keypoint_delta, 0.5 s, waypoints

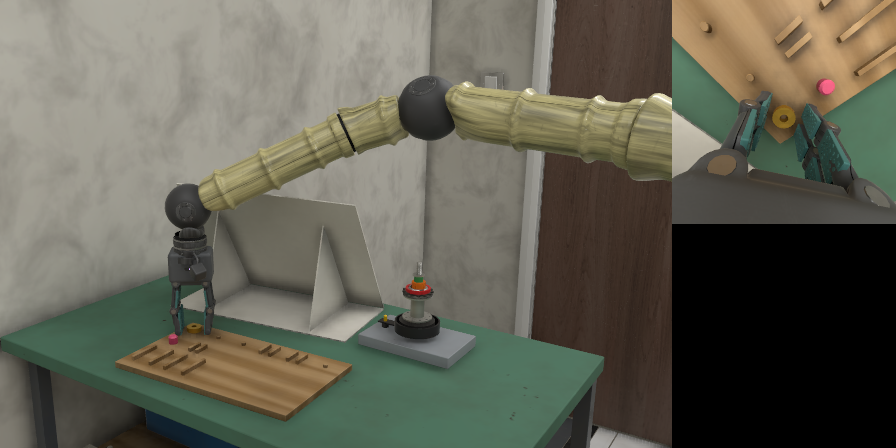R -275 581 1387, 0 100 -1, -100 0 -7, 42. Base. Camera 614, 0 27 96, 100 0 0

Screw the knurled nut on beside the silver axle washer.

R500500501477501498523501501 B500500500
